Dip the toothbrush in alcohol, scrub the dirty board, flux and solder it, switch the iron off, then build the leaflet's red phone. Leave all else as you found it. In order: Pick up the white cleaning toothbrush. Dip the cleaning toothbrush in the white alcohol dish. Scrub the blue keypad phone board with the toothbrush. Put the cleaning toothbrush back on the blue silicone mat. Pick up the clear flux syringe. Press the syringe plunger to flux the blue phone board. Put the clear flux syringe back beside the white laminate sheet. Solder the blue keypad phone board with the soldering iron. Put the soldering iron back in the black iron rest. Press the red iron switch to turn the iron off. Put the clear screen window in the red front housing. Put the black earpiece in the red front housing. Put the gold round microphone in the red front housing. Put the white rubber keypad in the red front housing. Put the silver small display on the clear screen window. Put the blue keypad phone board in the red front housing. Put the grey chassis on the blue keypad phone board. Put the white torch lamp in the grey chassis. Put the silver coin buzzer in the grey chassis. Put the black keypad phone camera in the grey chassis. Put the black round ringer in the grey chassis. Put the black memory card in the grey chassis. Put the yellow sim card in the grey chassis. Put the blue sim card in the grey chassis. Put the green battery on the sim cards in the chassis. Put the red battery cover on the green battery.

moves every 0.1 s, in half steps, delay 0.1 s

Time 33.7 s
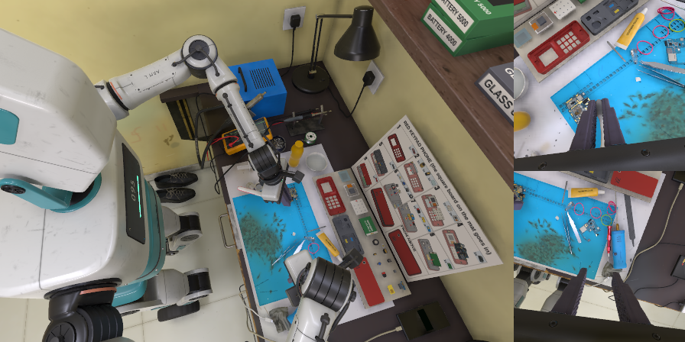C564 R527675254500600500542500409045e491622189 L529714324535593491475500403011e466621387

L502508522
L504514540
L506520551
L506526542
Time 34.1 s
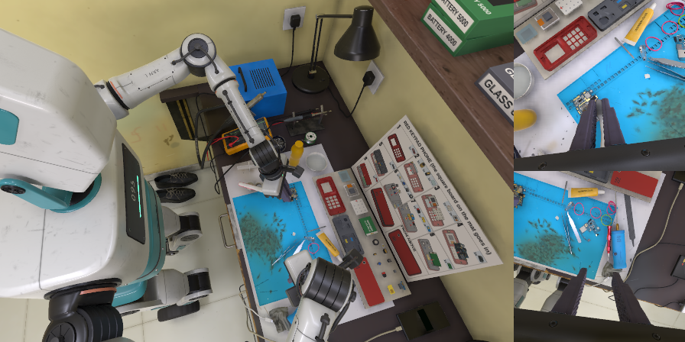C564 R527676254500600500542500409045e491622189 L530716330535593491475500403011e464622390

L503528527
L500524512
L502520503
L508512502e506504491
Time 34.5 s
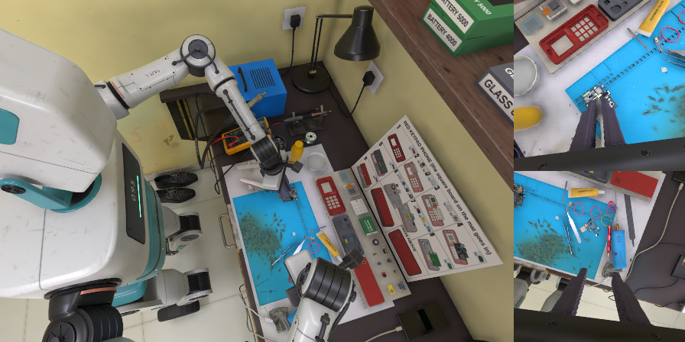C564 R527676254500600500542500409045e491622189 L530721335535593491475500403011e463626393

L517506504e505500492
L520506506
L518506505
L504506502
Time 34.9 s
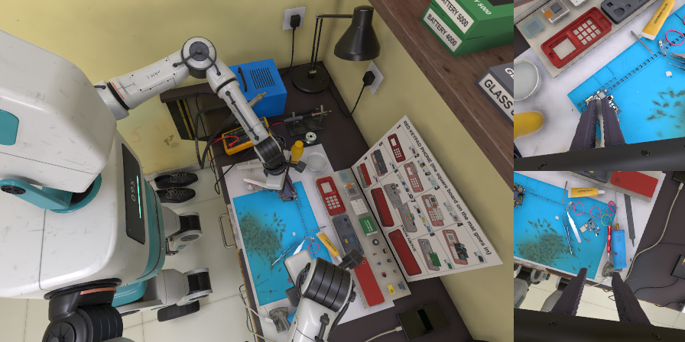C564 R527675254500600500542500409045e491623189 L533722336535593491475500403011e464626392

L490506499
L480506499
L477506498
L489506502
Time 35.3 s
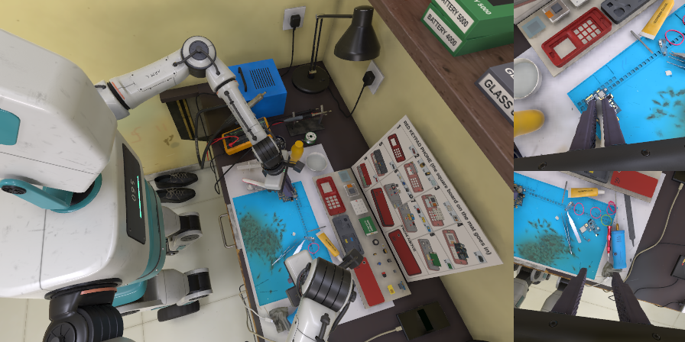C564 R527676254500600500542500409045e491623189 L532722336536593491475500403011e463626393

L506506506
L514506510
L515506509
L504506507
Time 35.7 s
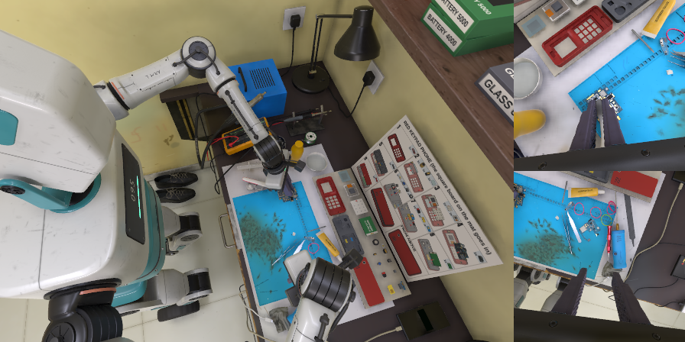C564 R526675254500600500542500409045e491623189 L533722337535593491475500403011e463626393

L489506502
L480506499
L479506497
L491506497
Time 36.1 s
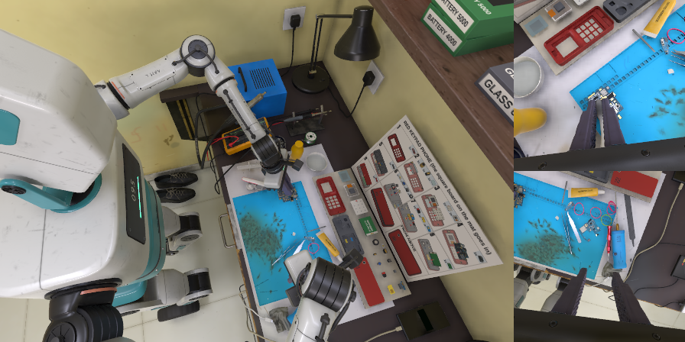C564 R527675254500600500542500409045e491623189 L531722337537593491475500403011e462626394

L506506498
L516506499e509502487
L519506500e509500487
L508506497
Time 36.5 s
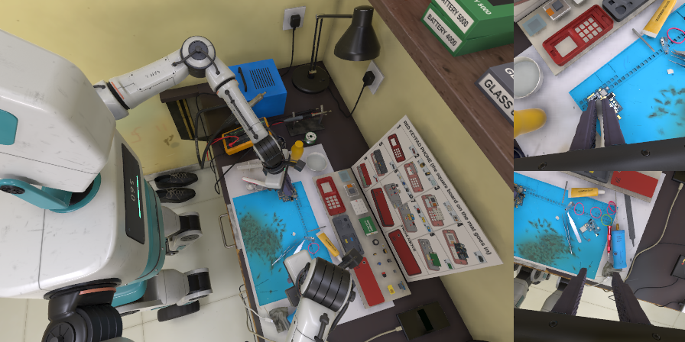C564 R526675254500600500542500409045e491623189 L533722337535593491475500403011e463626393

L491506494
L484506489
L480502487
L485490491
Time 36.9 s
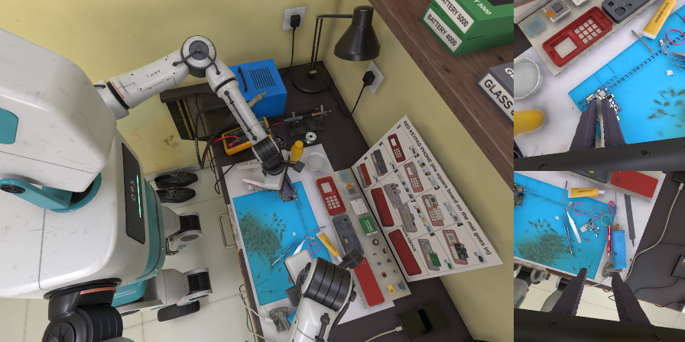C564 R527676254500600500542500409045e491622189 L532722336536593491475500403011e463626393

L491476489
L497462469
L494462447
L495474448
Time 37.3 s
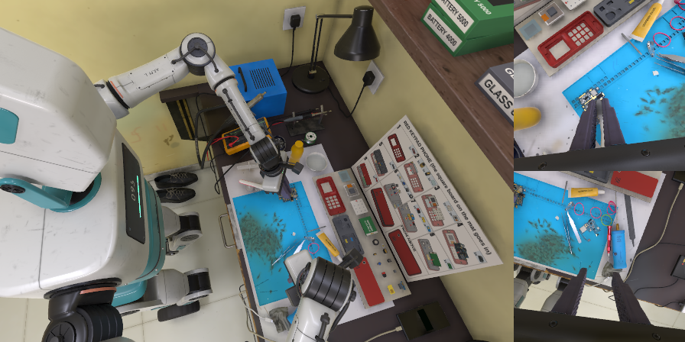C564 R527675254500600500542500409045e491622189 L529716331535593491475500403011e463623392

L497486462e511486474
L499494479
hold
hold
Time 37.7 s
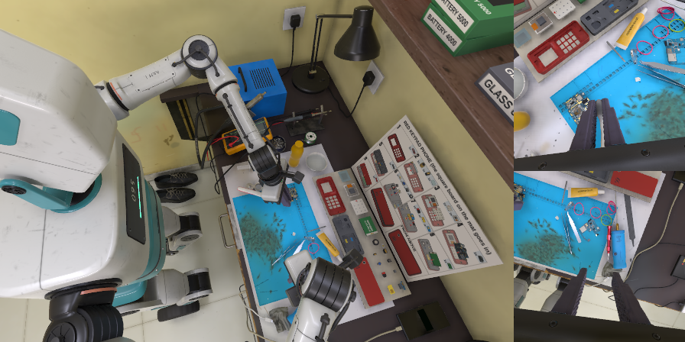C564 R527676254500600500542500409045e491623189 L529714324535593491475500403011e466620386

hold
L502504511
L504508524
L504514540
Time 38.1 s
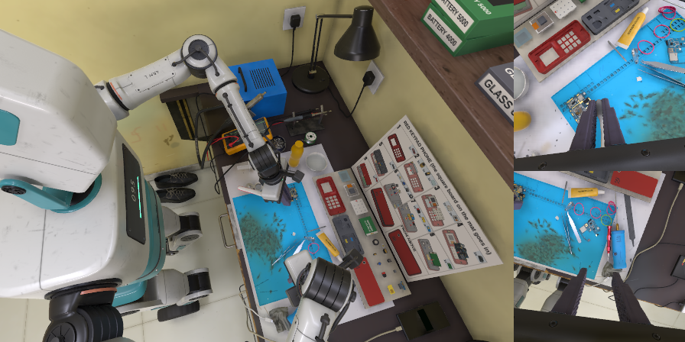C564 R527675254500600500542500409045e491623189 L529714325535593491475500403011e466621387

L506520551
L506526542
L503528527
L500526512
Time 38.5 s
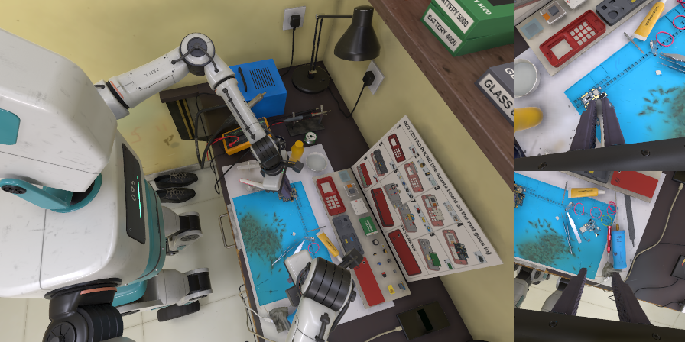C564 R527675254500600500542500409045e491623189 L530719334535593491475500403011e463624393

L502520503
L508512502
L515506505
L520506506e505500492
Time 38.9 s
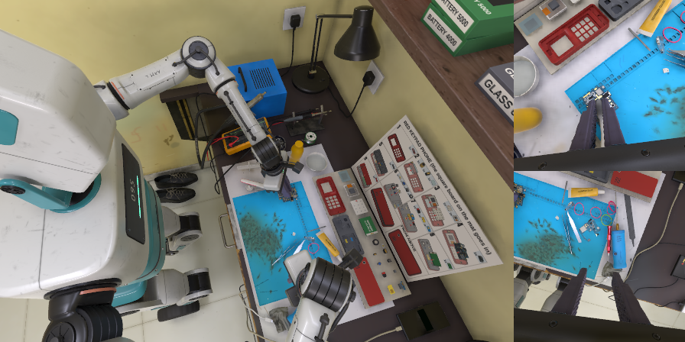C564 R526675254500600500542500409045e491623189 L531722335535593491475500403011e463626393

L518506505
L504506502
L490506499
L480506499
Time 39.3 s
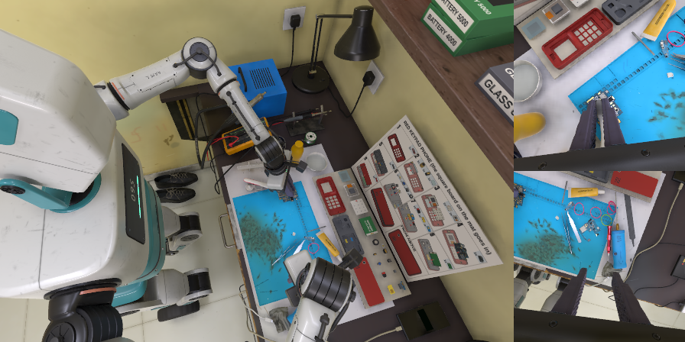C564 R527676254500600500542500409045e491623189 L534722336535593491475500403011e464626392

L477506498
L492506503
L506506506
L514506510501500502500
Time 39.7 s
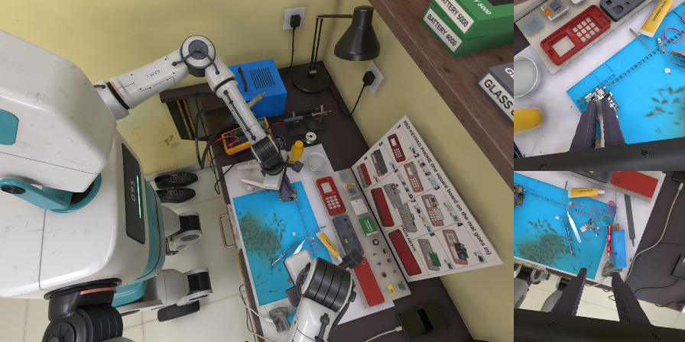C564 R527675254500600500542500409045e491623189 L531722336535593491475500403011e463626393

L514506510
L504506507
L491506501
L479506497
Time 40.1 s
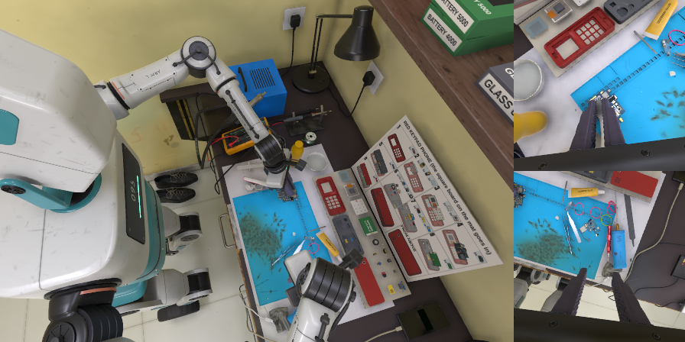C564 R527676254500600500542500409045e491623189 L533722337536593491475500403011e463626393

L478506495
L493506497
L507506500
L517506501
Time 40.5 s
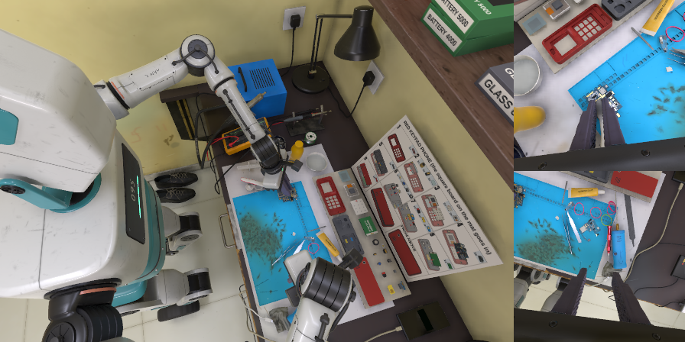C564 R527675254500600500542500409045e491623189 L531722337535593491475500403011e462626394

L517506501e507498488
L503506498e505496492
L490506495
L481506489
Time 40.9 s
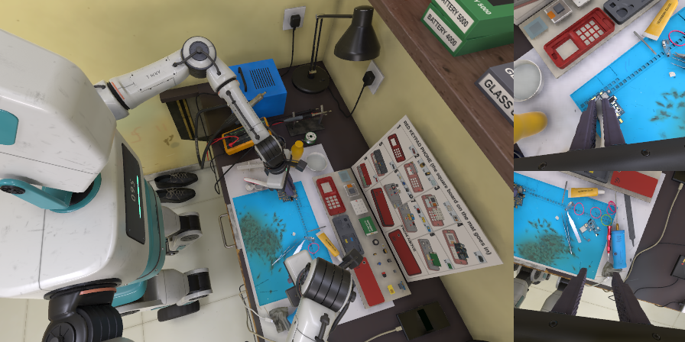C564 R527675254500600500542500409045e491622189 L533722337536593491475500403011e464626392

L478502488
L485492491
L495476492
L497462469
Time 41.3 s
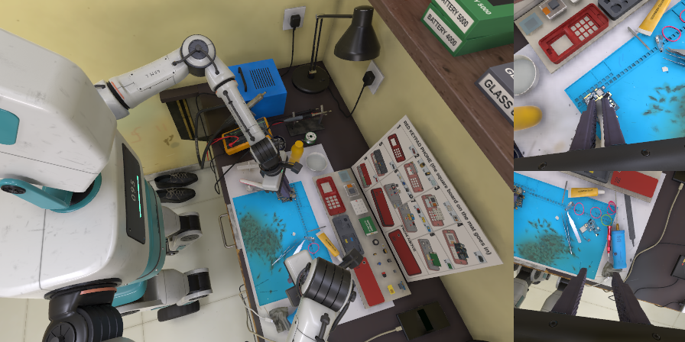C564 R527676254500600500542500409045e491623189 L530721335535593491475500403011e463625393

L494460447
L494474447
L497486462e511484474
L497494481e506492487
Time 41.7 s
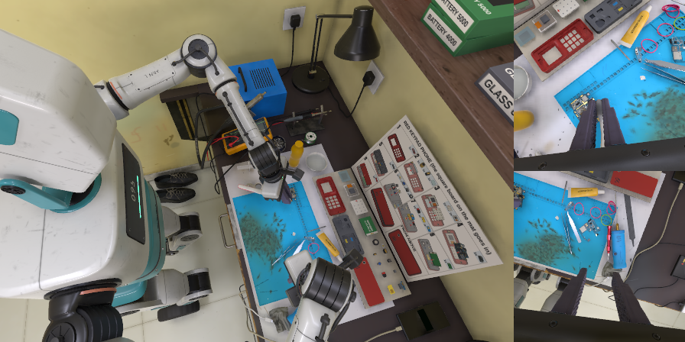C564 R527676254500600500542500409045e491622189 L529714325535593491475500403011e465621388

Le502500496
R500500500
hold
hold
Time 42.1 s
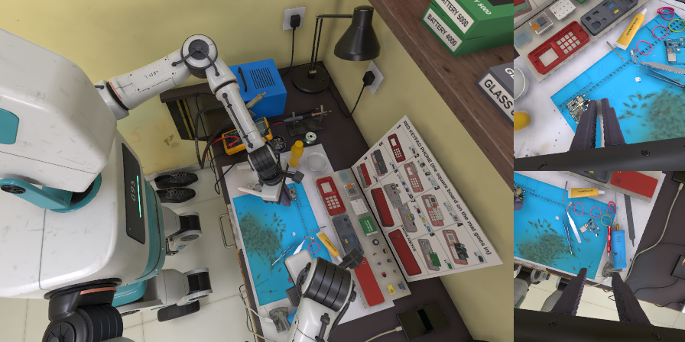C564 R527675254500600500542500409045e491622189 L529713324535593491475500403011e466620387

L501504509
L501510523
L502516539500498500500
L501522549500496500500
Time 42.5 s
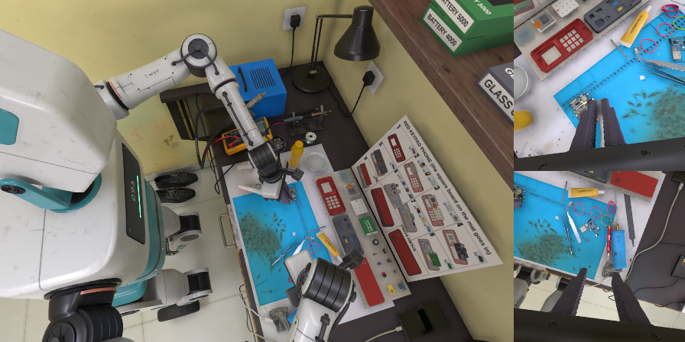C564 R527676254500600500542500409045e491622189 L529715327535593491475500403011e465621388

L500526540
L501526523500498500500
L500524512e502508499
L502522506e504506495
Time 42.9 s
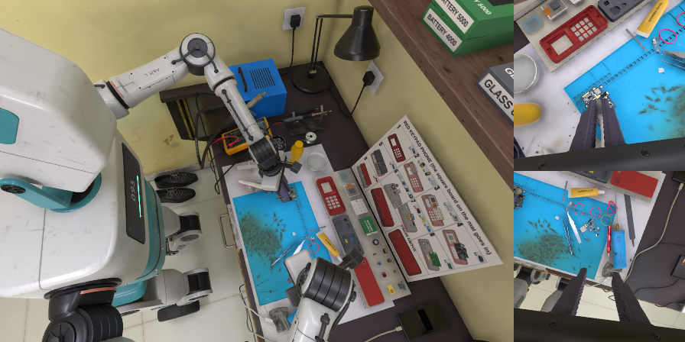C564 R527676254500600500542500409045e491622189 L529720335535593492477500403011e463624393

L509514503
L517508504
L522508505
L519508504
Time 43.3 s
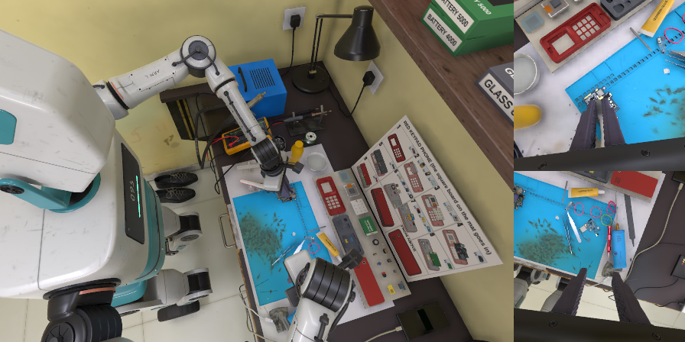C564 R526675254500600500542500409045e491622189 L531722335534594492477500403011e464625392

L505508504
L491508501
L482508498
L479508497
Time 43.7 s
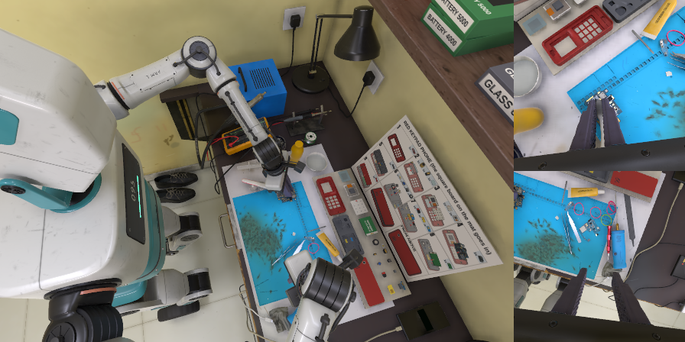C564 R527676254500600500542500409045e491623189 L532722336535593492477500403011e464625392

L491508501
L504508507
L514508510
L518508512
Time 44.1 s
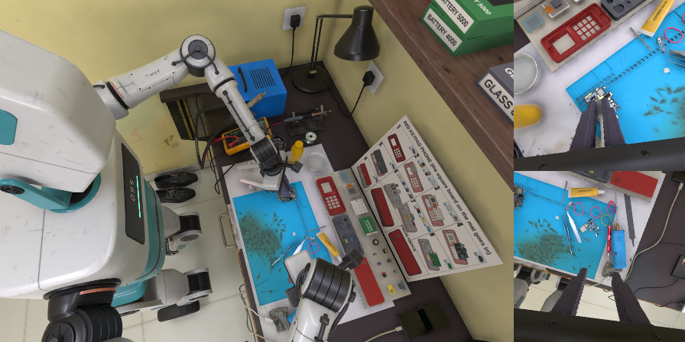C564 R526675254500600500542500409045e491622189 L531721336535593491477500403011e463625393

L504508507
L489508502
L480508499
L476508496e498492501
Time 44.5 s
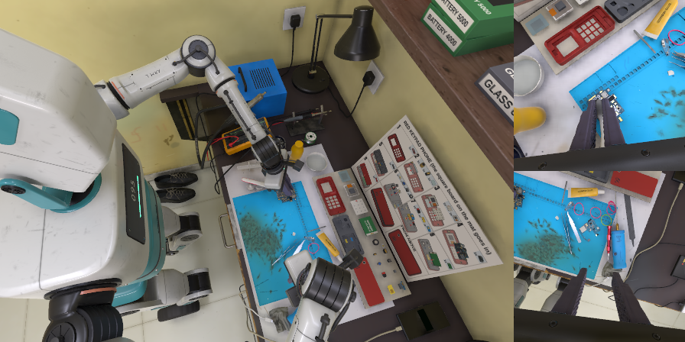C564 R527676254500600500542500409045e491622189 L532722337537593492477500403011e463626393

L489508498
L504506500
L514506500
L519508500
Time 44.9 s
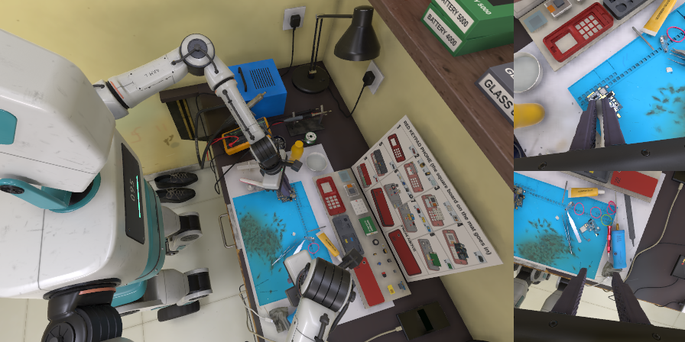C564 R526675254500600500542500409045e491622189 L531722337535593492477500403011e463625393

L507508496
L493508493
L482506488
L477504486
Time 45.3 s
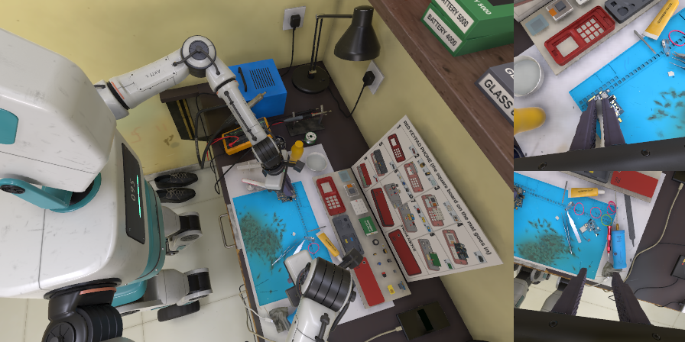C564 R527676254500600500542500409045e491622189 L532722336536593492478501403011e463625392

L482492490
L492478491
L499462469e506478484
L497460447e514474470
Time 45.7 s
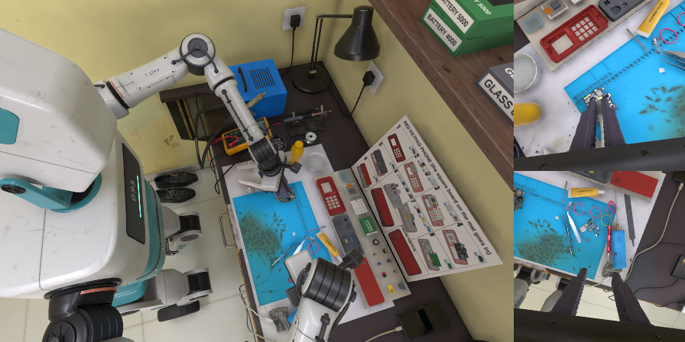C564 R527676254500600500542500409045e491622189 L529719334535593492477500403011e463624393

L494472447e516480466
L496486460
L497496481
hold
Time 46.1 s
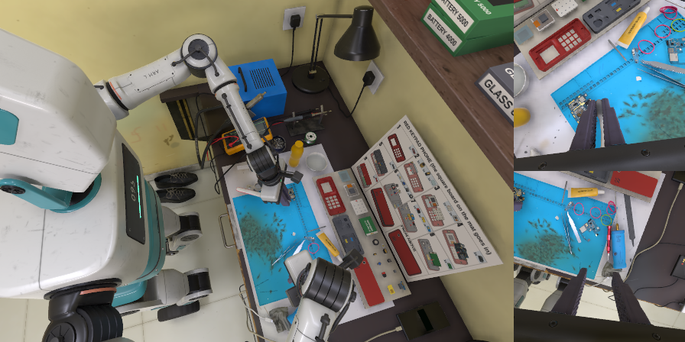C564 R527675254500600500542500409045e491622189 L528714324535593492477500403011e466620386

hold
L505488504500496500500
L515478512499490503500
L539482532500476504500
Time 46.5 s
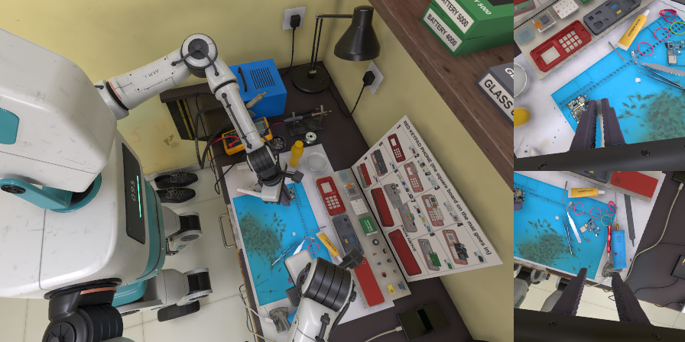C564 R527675254500600500542500409045e491622189 L529712324535593492479500402011e466619386

L562492552502460506500
L576498563501452509500
L580498565499448510500e521520458
L579498568498448508500e524524449
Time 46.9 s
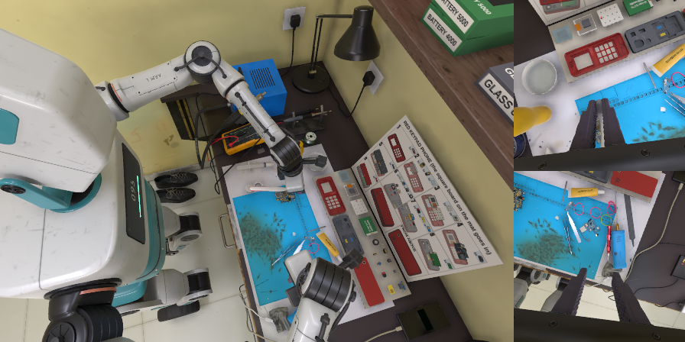C564 R527676254500600500542500409045e491622189 L542710336529596502509500400011e468622382

L576498570499452506500
L562502570499464503500
L546504571501476502500
L532506575
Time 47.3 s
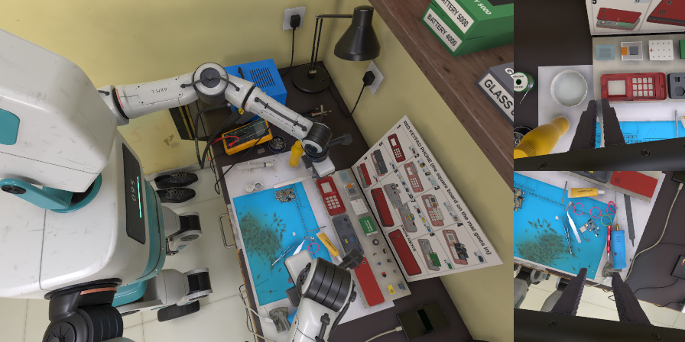C564 R527676254500600500542500409045e491622189 L557710351522597509540499408011e473628372

L523510573502496499500
L517518560
L509526540
L505532518
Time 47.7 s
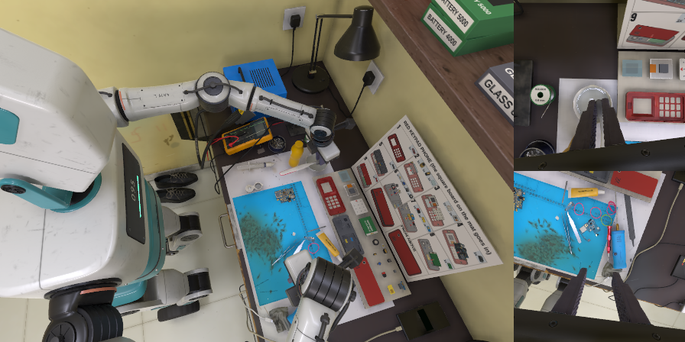C564 R527675254500600500542500409045e491622189 L561713365522597510543500410011e473634370

L503536508500500500500
L501532502
L502524499
L500514500
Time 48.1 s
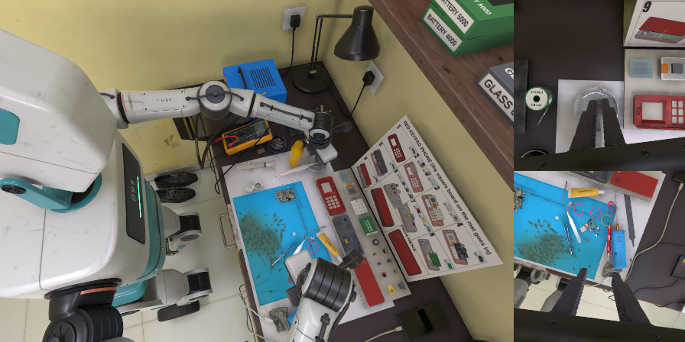C564 R527676254500600500542500409045e491623189 L562720366522597510543500410011e474639368

hold
L500500500
hold
hold
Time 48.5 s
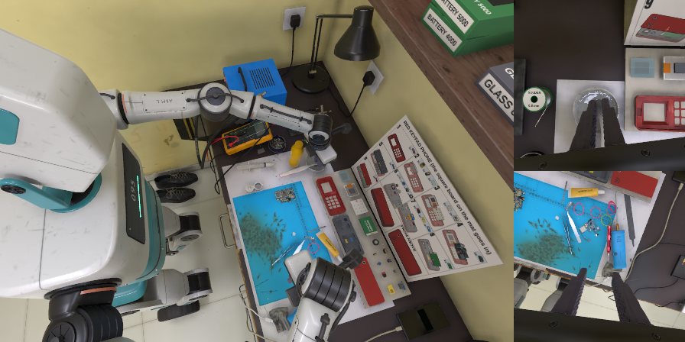C564 R527676254500600500542500409045e491623189 L562721366522597510543500410011e474641368

hold
hold
L500486500
L499472498
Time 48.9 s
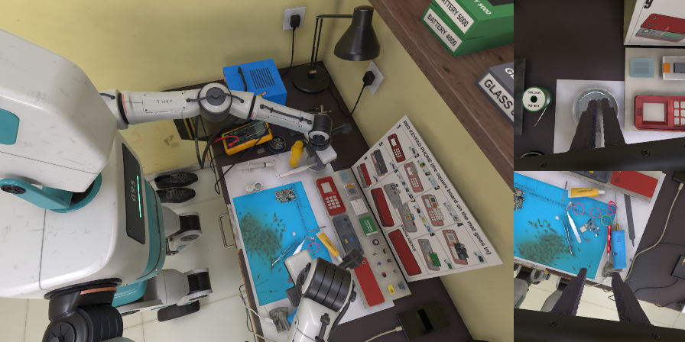C564 R527676254500600500542500409045e491623189 L562721366522597510543500410011e474641367

L497456492
L495452477e500458512
L486460449
L474476426500500500500
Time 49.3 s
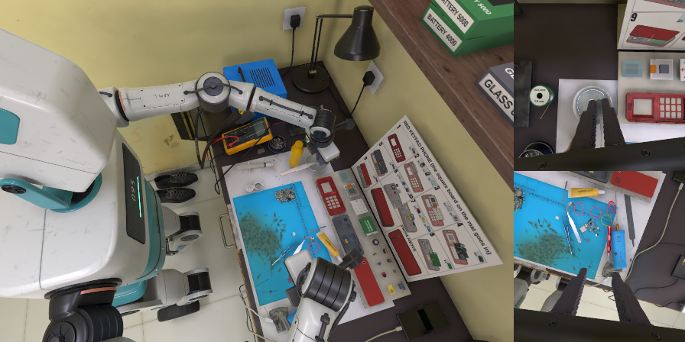C564 R527676254500600500542500409045e491623189 L561712362523597511543500410011e473634370

L458492434502500496500
L440500455503500493500
L426504470502500492500e476454556
L414508482503500491500e473454553
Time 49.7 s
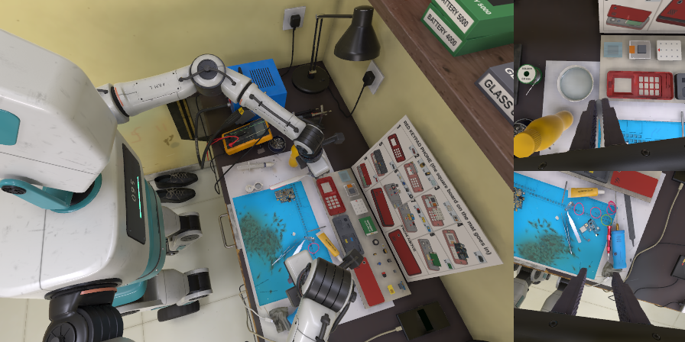C564 R527675254500600500542500409045e491623189 L550710350527596513543500410011e471626376

L409510488505500492500e473458543
L410510489505500492500e475464535
L430508491503500493500e482476524
L453506494502500496500e490486511
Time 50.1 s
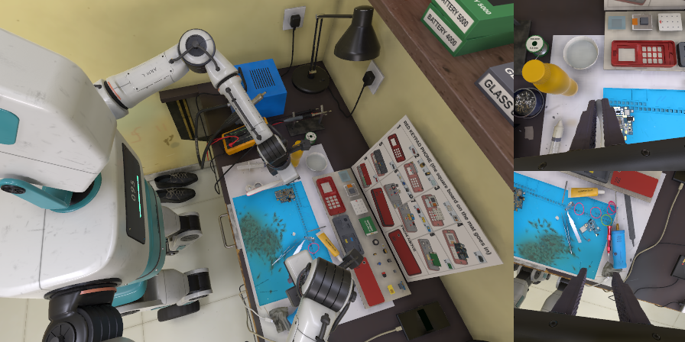C564 R527675254500600500542500409045e491622189 L532712347534593516543499410011e465616386

L476504496502500499500
L492502498
hold
hold
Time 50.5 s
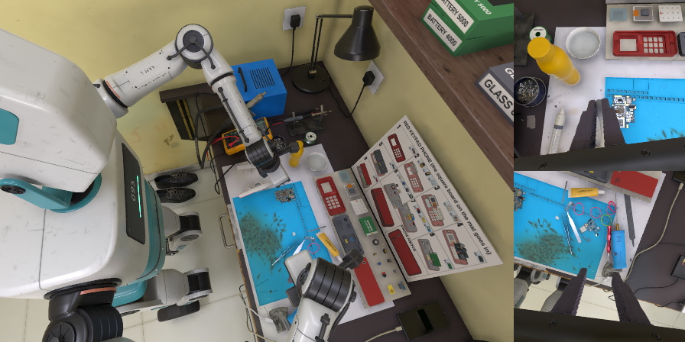C564 R527676254500600500542500409045e491622189 L527713346535592517543500410011e464614388

L499500498
L501504490
L503510479
L505518463
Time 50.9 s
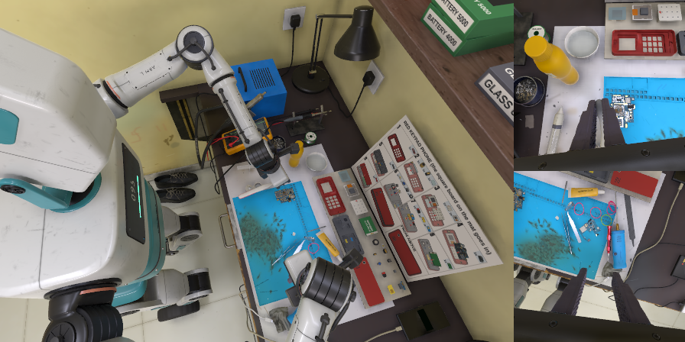C564 R527675254500600500542500409045e491622189 L527713345535592517543500410011e464615387

L507524452
L506528461
L504528476
L501526487
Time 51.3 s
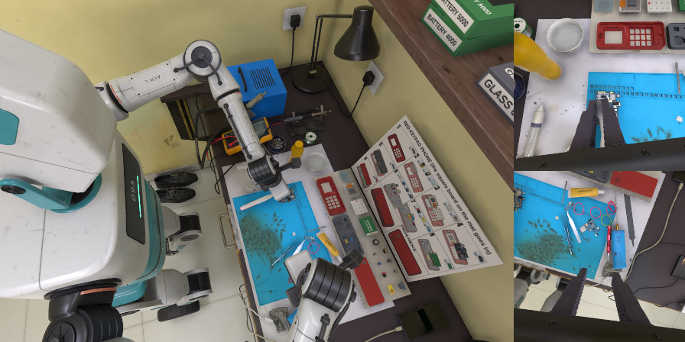C564 R527676254500600500542500409045e491622189 L529719337535592517543500410011e468619380

L502520496
L506512501
L511506502
L517506504e503500491
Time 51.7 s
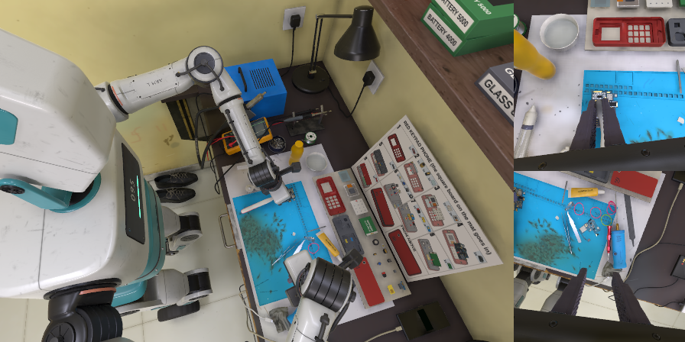C564 R526675254500600500542500409045e491622189 L529722336536592517543500410011e470622379

L515506505e503502493
L502506503
L489504502
L481504500
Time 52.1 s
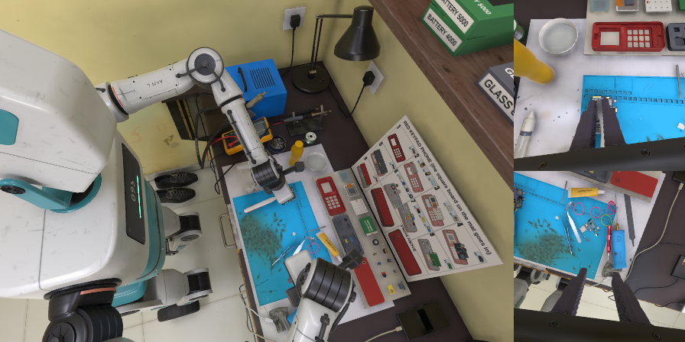C564 R527676254500600500542500409045e491623189 L531722336536592517543500410011e470622378

L483506499
L494504502
L504504507
L511504510
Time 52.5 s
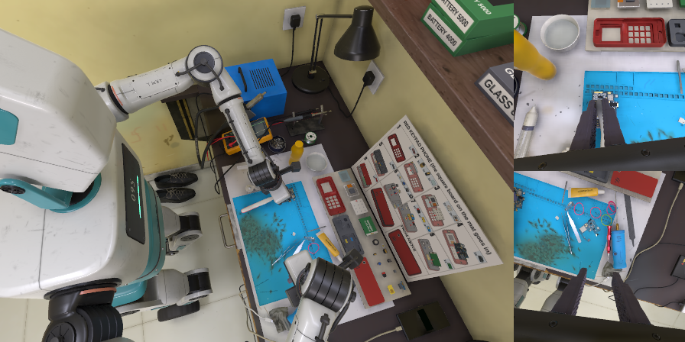C564 R527675254500600500542500409045e491622189 L529722336536592517543500410011e470621379

L513506509
L503506505
L491506501
L483504499
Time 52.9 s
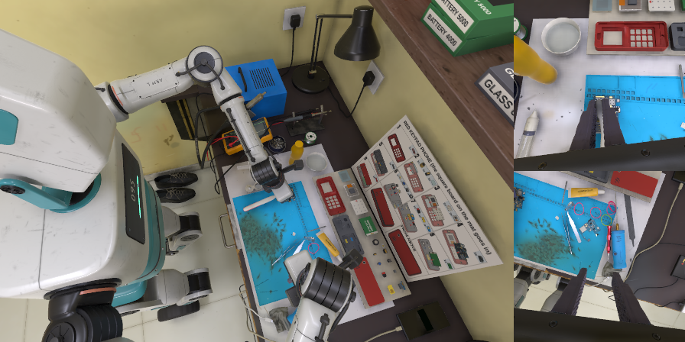C564 R527675254500600500542500409045e491622189 L531722338536592517543500410011e470622379

L482504498
L494506499
L507506500
L516504502
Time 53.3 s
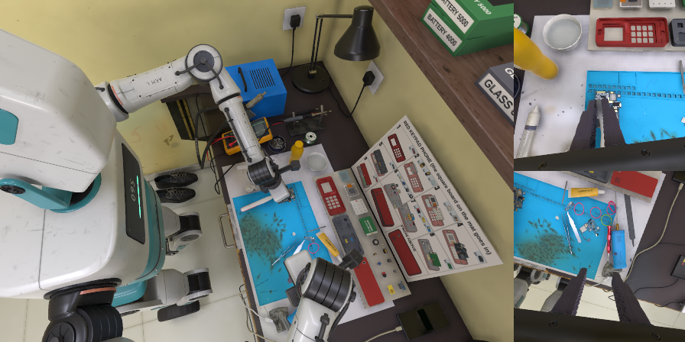C564 R527675254500600500542500409045e491622189 L529722337536592517543500410011e469621380

L516506502
L503506498e501496494
L493506493
L486504490
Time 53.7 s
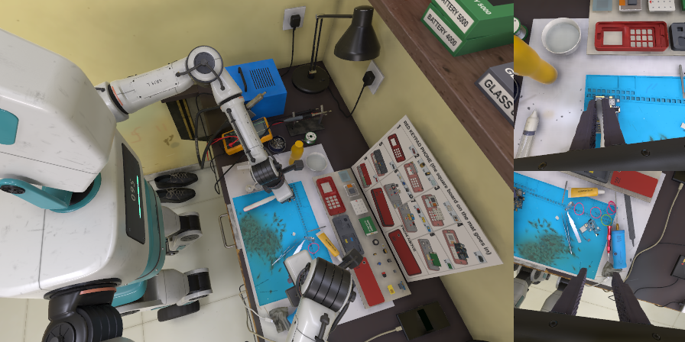C564 R527676254500600500542500409045e491623189 L531722337536592517543500410011e470622379

L485504491
L495506496
L507506500
L516504502
